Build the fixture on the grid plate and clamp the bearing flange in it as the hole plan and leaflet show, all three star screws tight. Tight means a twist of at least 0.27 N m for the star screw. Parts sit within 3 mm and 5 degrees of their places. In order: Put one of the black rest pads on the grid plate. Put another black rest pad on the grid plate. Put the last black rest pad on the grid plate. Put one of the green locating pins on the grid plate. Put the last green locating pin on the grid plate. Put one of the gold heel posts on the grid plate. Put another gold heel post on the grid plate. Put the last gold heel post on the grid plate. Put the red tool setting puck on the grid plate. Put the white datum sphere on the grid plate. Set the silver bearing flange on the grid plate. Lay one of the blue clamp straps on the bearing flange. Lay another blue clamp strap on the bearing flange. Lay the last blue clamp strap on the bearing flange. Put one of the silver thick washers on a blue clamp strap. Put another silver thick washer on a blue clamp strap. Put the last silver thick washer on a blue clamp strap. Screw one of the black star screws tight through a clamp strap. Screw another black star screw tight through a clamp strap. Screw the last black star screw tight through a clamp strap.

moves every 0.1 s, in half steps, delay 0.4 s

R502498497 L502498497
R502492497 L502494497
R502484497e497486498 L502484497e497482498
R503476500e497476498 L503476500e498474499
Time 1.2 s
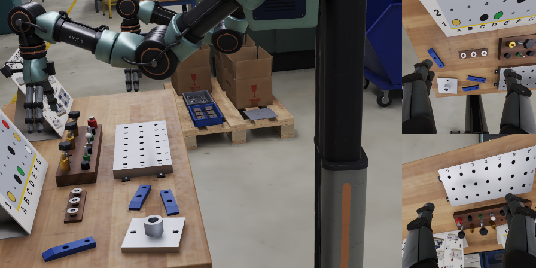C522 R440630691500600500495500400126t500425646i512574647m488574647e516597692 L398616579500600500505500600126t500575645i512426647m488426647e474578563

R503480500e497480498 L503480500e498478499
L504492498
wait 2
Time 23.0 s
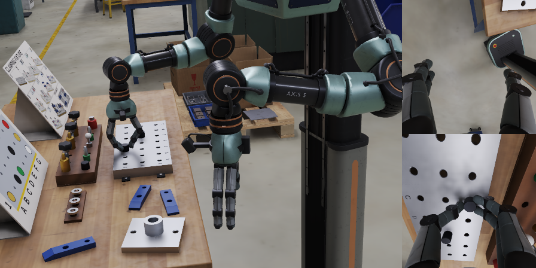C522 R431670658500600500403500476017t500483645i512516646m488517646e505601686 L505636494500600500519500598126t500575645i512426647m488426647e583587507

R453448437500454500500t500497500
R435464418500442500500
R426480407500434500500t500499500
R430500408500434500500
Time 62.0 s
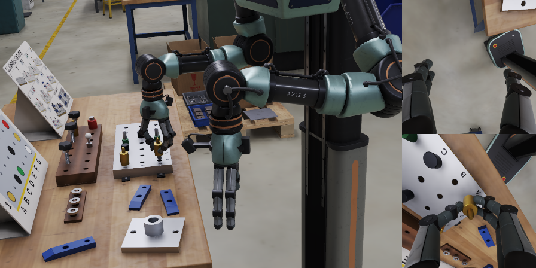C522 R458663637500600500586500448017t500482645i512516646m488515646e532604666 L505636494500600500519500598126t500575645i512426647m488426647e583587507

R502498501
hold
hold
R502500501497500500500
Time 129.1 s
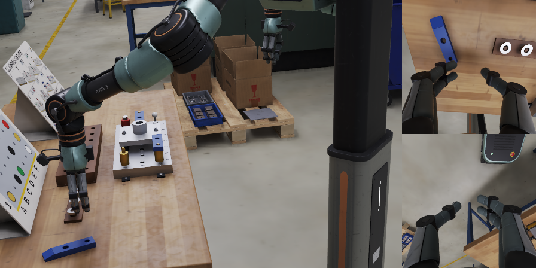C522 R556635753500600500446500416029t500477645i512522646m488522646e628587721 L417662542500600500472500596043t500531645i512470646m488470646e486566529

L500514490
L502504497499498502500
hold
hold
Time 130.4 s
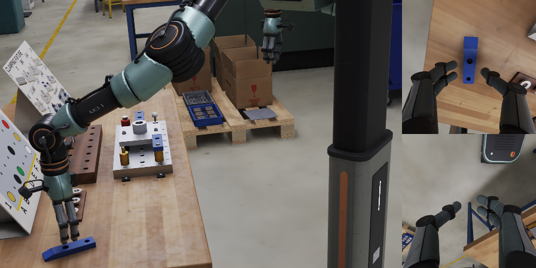C522 R556635753500600500446500416029t500477645i512522646m488522646e628587721 L413669532500600499456501590043t500531645i512470646m488470646e483572536

L502534501
L500532500
L503526500
L504520501
L503508500
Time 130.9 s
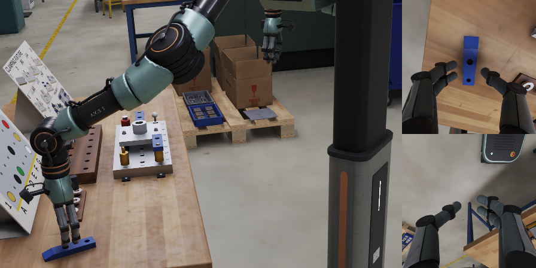C522 R556635753500600500446500416029t500477645i512522646m488522646e628587721 L413673532500600499456500590043t500531645i512470646m488470646e482575541

hold
hold
Lt500496500i500504500m500504500
L500498500t500489500i500512500m500512500
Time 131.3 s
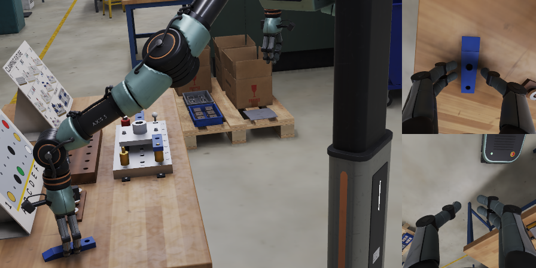C522 R556635753500600500446500416029t500477645i512522646m488522646e628587721 L413678532500600499456500590043t500531645i512470646m488470646e480578545

Lt500489500
Lt500498500i500501500m500501500
L503498500t500492497i500506498m500506498
Lt500483493i500513495m500513495
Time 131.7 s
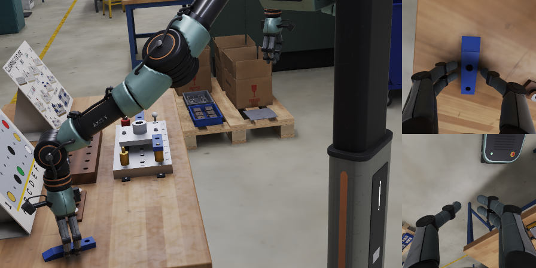C522 R556635753500600500446500416029t500477645i512522646m488522646e628587721 L413678532500600499456501590036t500527645i512474646m488474646e480578546

Lt500477490i500518493m500518493
Li500517494m500517494
Lt500478491i500518494m500518494
L503494500
L501476498
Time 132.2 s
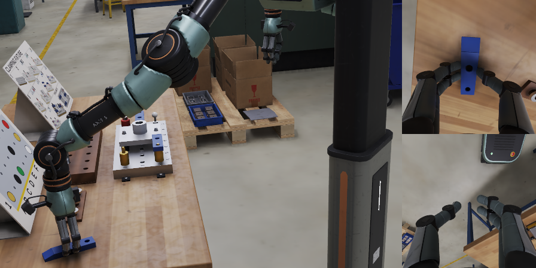C522 R556635753500600500446500416029t500477645i512522646m488522646e628587721 L413678532500600499456501590025t500521644i512479646m488479646e480578546

L503454502500502500500
L504438527500514500500
L513432557500528500500
L518440586500540500500
L523456603500550500500
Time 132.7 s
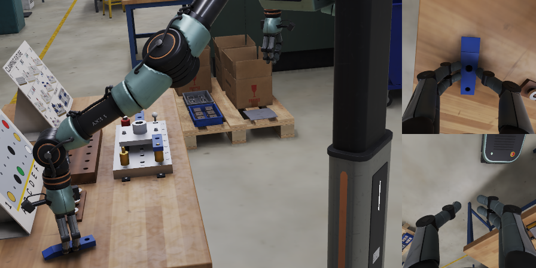C522 R556635753500600500446500416029t500477645i512522646m488522646e628587721 L413674532500600499456501590024t500521644i512479646m488479646e482576541

L521470612501554498500
L520476613501556498500
L521480612503554500500
L522482613502556501500
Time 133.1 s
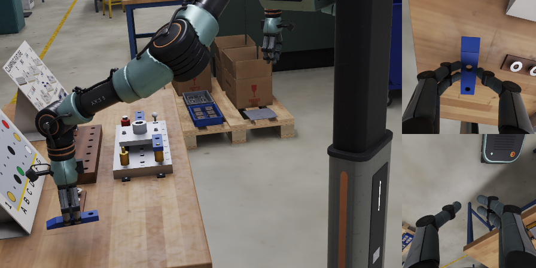C522 R556635753500600500446500416029t500477645i512522646m488522646e628587721 L416663548499600498482501598024t500521644i512479646m488479646e486570532

L521486602500552500500
L517488593500544500500
L515492571501534498500
L510494549501524498500
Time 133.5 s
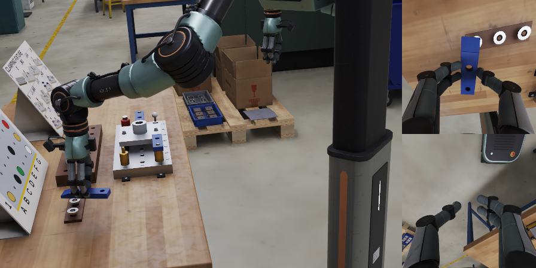C522 R556635753500600500446500416029t500477645i512522646m488522646e628587721 L420660572499600499522501598024t500521644i512479646m488479646e489578538

L505496522
hold
L502496497502500501500
hold
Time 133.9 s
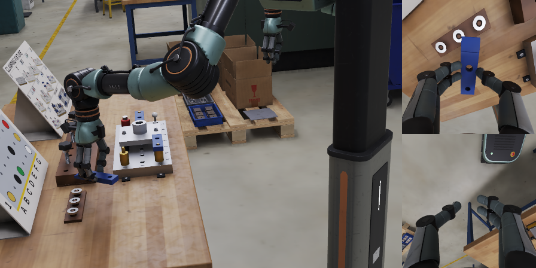C522 R556635753500600500446500416029t500477645i512522646m488522646e628587721 L423659588500600499548501588024t500521644i512480646m488479646e490586547

L503496500
L503496505500502500500
L507492526500512500500
L510486552500526500500
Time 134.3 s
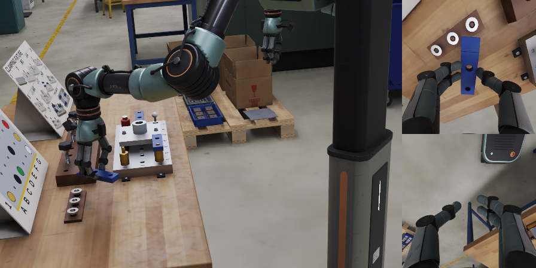C522 R556635753500600500446500416029t500477645i512522646m488522646e628587721 L423659588500600500548500588024t500521644i512479646m488479646e490586547

L517482585500542500500
L522478610500552500500
L524478627500560500500
L524478630499562502500
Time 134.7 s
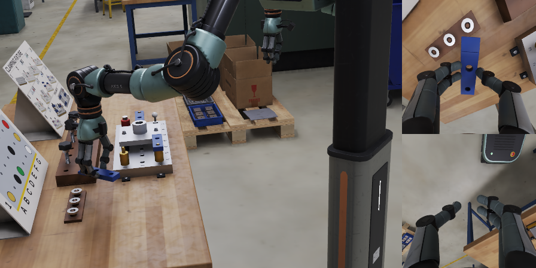C522 R556635753500600500446500416029t500477645i512522646m488522646e628587721 L424658595500600500559500581024t500521644i512479646m488479646e491589551

L524484624499560502500
L523488616500558500500
L520494600501550498500
L516500577500540500500
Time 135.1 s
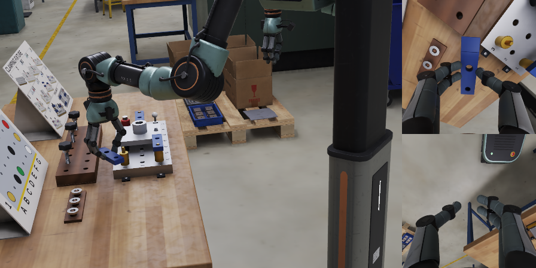C522 R556635753500600500446500416029t500477645i512522646m488522646e628587721 L428654621499600500587501549024t500521644i512479646m488479646e493598572

L512508556502528501500
L508512532502518501500
L504506514
hold
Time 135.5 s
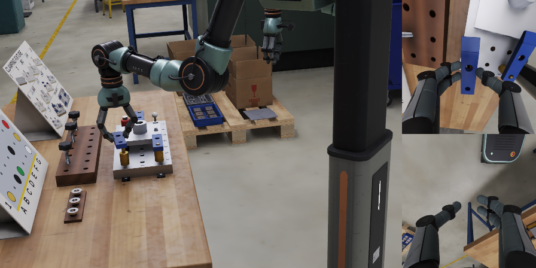C522 R556635753500600500446500416029t500477645i512522646m488522646e628587721 L432654639500600500598500520024t500521644i512479646m488479646e497600593

hold
hold
hold
L502498497
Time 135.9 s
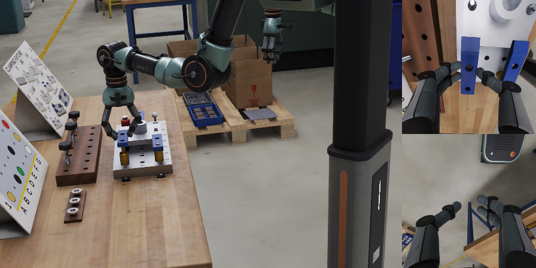C522 R556635753500600500446500416029t500477645i512522646m488522646e628587722 L432656644499600500599501512024t500521644i512479646m488479646e498600597

L501498496
hold
hold
hold
L502498497
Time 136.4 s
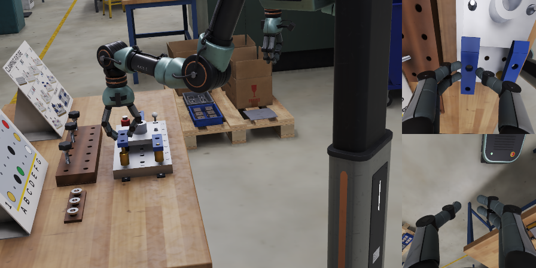C522 R556635753500600500446500416029t500477645i512522646m488522646e628587721 L432656644499600500599501512024t500521644i512479646m488479646e498600597

L502502497
L502508497
L501510498
L501512498500502500500
L501514498
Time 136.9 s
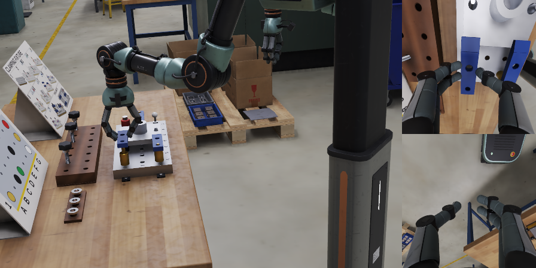C522 R556635753500600500446500416029t500477645i512522646m488522646e628587722 L432657644499600500599501512024t500521644i512479646m488479646e498600597

L501514498
L501512498
hold
hold
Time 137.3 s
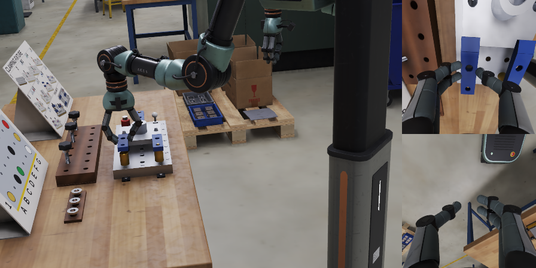C522 R556635753500600500446500416029t500477645i512522646m488522646e628587722 L432661644499600500599501511024t500521644i512479646m488479646e498600597

hold
L502500497t500483494i500514496m500514496
Lt500494498i500505499m500505499
Lt500501500i500499500m500499500
Lt500502500i500498500m500498500
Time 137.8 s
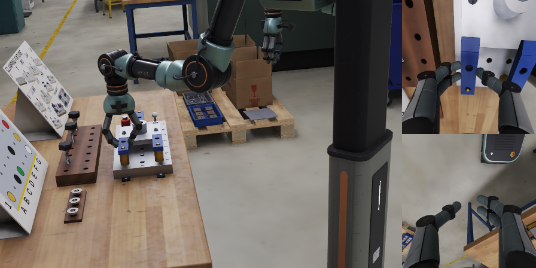C522 R556635753500600500446500416029t500477645i512522646m488522646e628587721 L432662644499600500599501511025t500521645i512479646m488479646e498600597

Lt500503500i500497500m500497500
L501496498t500504500i500496500m500496500
L500480497t500507500i500493500m500493500
L496462489
L486460463i500496500m500496500
L473472435t500502501
L462494413
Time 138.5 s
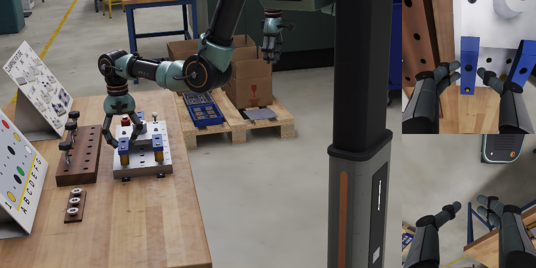C522 R556635753500600500446500416029t500477645i512522646m488522646e628587721 L433661644499600500599501511033t500525645i512475647m488475646e498600597

L460512406
L462524410
L466524421
L478520444
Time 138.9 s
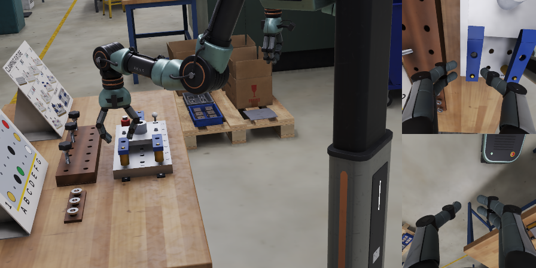C522 R556635753500600499446499416029t500477645i512522646m488522646e628587722 L427655632499600500599501511043t500531645i512470647m488470647e493599587

L487514462
L495506481
hold
hold
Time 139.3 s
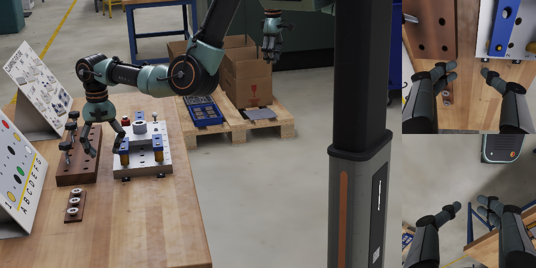C522 R556635753500600500446500416029t500477645i512522646m488522646e628587721 L421660618499600500599500511043t500531646i512470647m488470647e489596575

hold
hold
hold
L502498501
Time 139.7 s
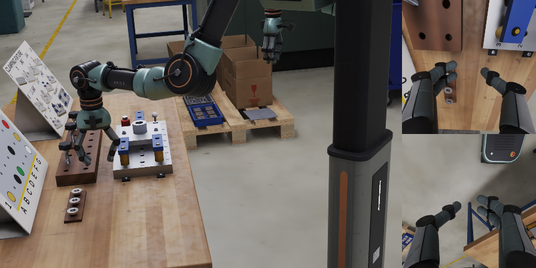C522 R556635753500600500446500416029t500477645i512522646m488522646e628587721 L419661614499600500599501511043t500531646i512470647m488470647e488596574

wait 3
Lt500503501i500498501m500498501
Lt500513503i500487503m500487503
Lt500528503i500474503m500474503
Lt500534501i500462500m500462500
Lt500529498i500471498m500471498
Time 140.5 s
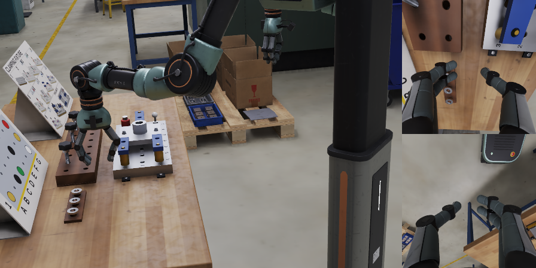C522 R556635753500600500446500416029t500477645i512522646m488522646e628587721 L419661614499600500599501511046t500532646i512469647m488469647e488596574

Lt500518497i500479496m500479496
Lt500511497
Lt500507498
hold
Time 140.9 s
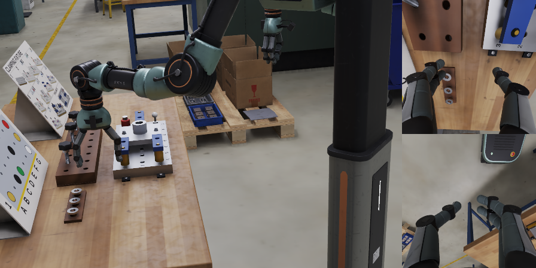C522 R556635753500600500446500416029t500477645i512522646m488522646e628587721 L419661614499600500599501511117t500567648i512433649m488433649e488596574

L498498490t500492499i500509500m500509500
L492498475t500487500i500512500m500512500
L486500460i500512500m500512500
L480502448t500491499i500511499m500511499
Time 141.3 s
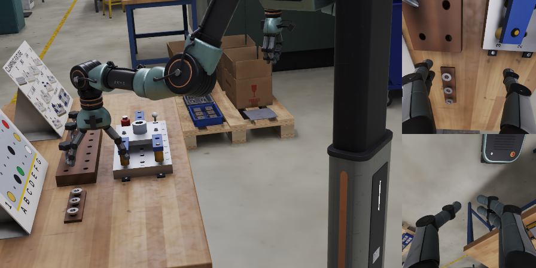C522 R556635753500600500446500416029t500477645i512522646m488522646e628587721 L419661614499600500599501511126t500576646i512426647m488426646e488596574

L475504439t500493500i500511500m500511500
L471504433t500494500i500512500m500512500
L471506431t500494500i500512500m500512500
L471510431t500493500i500512496m500512496
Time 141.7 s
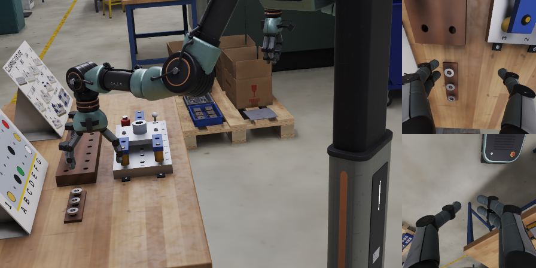C522 R556635753500600500446500416029t500477645i512522646m488522646e628587721 L416661607499600500599501511105t500562646i512440647m488440647e486594569

L475514439t500492500i500512491m500512491
L479516450t500492500i500513485m500513485
L486518463t500491497i500511487m500511487
L493520477t500491493i500509492m500509492
